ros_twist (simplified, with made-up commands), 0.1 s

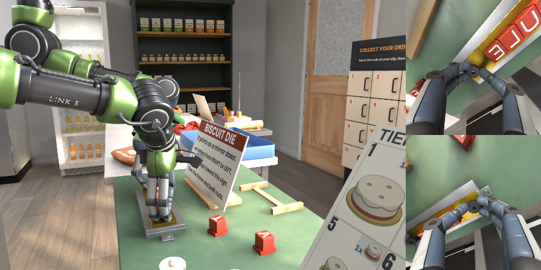R 332 -24 44, -1 -2 -100, -29 -96 2, 15, tips 0 -17 145, 12 14 146, -12 16 146. L 298 151 44, 1 0 -100, -68 -74 -1, 16, tips 0 19 145, 12 -14 147, -12 -14 146. Base. Camera 344 -605 328, 12 97 -21, 99 -13 -2

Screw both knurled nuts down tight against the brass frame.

right_twist: {linear: {x: -0.004, y: -0.001, z: -0.001}, angular: {x: 0.01, y: -0.04, z: -1.12}}
right_gripper: {position: 0.001}
right_thumb: {thumb_x: 0.000, thumb_y: 0.000, thumb_z: 0.000}
right_index: {index_x: 0.000, index_y: 0.000, index_z: 0.000}
right_middle: {middle_x: 0.000, middle_y: 0.000, middle_z: 0.000}
left_twist: {linear: {x: 0.000, y: 0.000, z: 0.004}, angular: {x: 0.01, y: 0.00, z: -1.16}}
left_gripper: {position: 0.001}
left_thumb: {thumb_x: 0.000, thumb_y: 0.000, thumb_z: 0.000}
left_index: {index_x: 0.000, index_y: 0.000, index_z: 0.000}
left_middle: {middle_x: 0.000, middle_y: 0.000, middle_z: 0.000}
cmd_vel: {linear: {x: 0.000, y: 0.000}, angular: {z: 0.00}}
